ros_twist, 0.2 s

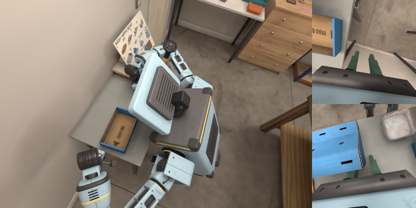R 385 -198 925, -47 -1 -88, -4 100 1, 28. L 400 361 1017, 1 0 -100, -7 100 0, 30. Base. Camera 189 401 1881, 8 -49 -87, -93 -35 12

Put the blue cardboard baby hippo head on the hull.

right_twist: {linear: {x: 0.002, y: 0.000, z: 0.000}, angular: {x: 0.00, y: 0.00, z: 0.00}}
right_gripper: {position: 0.003}
left_twist: {linear: {x: 0.000, y: 0.000, z: 0.000}, angular: {x: 0.00, y: 0.00, z: 0.00}}
left_gripper: {position: 0.030}
cmd_vel: {linear: {x: 0.000, y: 0.000}, angular: {z: 0.00}}
